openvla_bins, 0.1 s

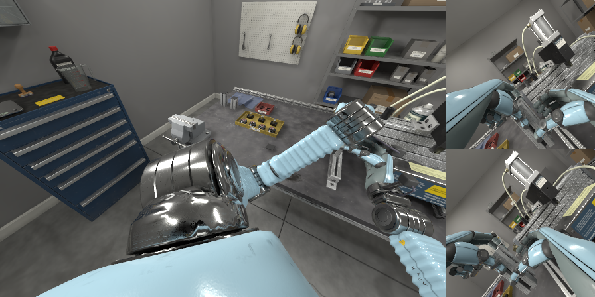R 426 -13 510, -55 -56 61, 83 -38 41, 58, tips 16 52 128, 25 126 127, 6 126 127, -11 127 122, -27 130 107. L 406 -54 498, 19 55 81, -64 70 -32, 33, tips 16 -67 127, 25 -116 128, 6 -116 127, -10 -65 58, -22 -62 51. Camera 1380, 0 -73 -68

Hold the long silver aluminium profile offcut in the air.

123 126 131 128 128 128 136 128 128 128 128 128 128 128 128 128 128 128 128 128 128 128 128 128 128 128 128 128 44 128 128 128 128 128 128 128 128 128 128 128 128 128 128 128
